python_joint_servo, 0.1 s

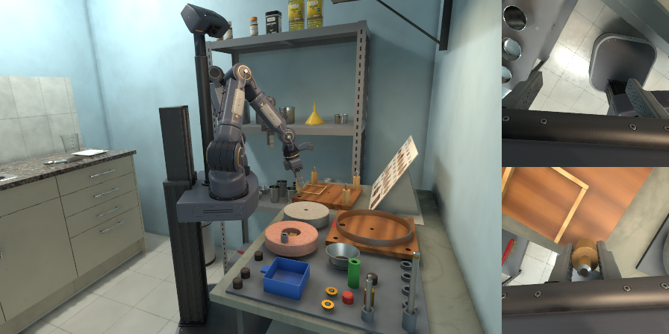R joints -78 54 -47 120 36 23 3, 364 19 93, 26 3 -97, 10 -99 0, 29. L joints -12 -15 -27 129 -30 63 4, 252 336 213, 0 0 -100, 7 -100 0, 110. Torso joints 547. Base. Camera 180 -1244 503, -2 97 -25, 100 1 -5
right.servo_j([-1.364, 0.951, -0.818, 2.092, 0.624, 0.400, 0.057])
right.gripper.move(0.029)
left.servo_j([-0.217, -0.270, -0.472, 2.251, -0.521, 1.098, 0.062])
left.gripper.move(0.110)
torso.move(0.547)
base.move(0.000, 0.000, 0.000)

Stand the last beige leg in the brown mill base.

right.servo_j([-1.341, 0.966, -0.798, 2.083, 0.630, 0.396, 0.052])
right.gripper.move(0.000)
